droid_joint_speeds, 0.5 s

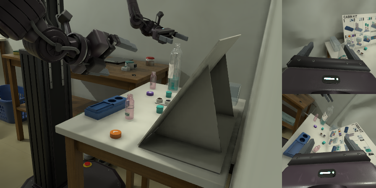R joints -6 41 -24 82 -60 30 129, 339 -114 186, 13 96 -26, 74 8 67, 103. L joints -57 54 -10 89 42 39 -129, 298 425 215, 94 -27 -19, -29 -95 -9, 105. Torso joints 931. Base. Camera 691 -599 289, -47 83 -31, 86 51 5

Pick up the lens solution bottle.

[-0.14, 0.11, -0.29, 0.25, 0.48, -0.12, -1.39, 0.53, 0.15, -0.71, -0.38, 0.31, 0.23, -0.52, -0.51, 0.05, 0.000, 0.000, 0.000, 0.000]
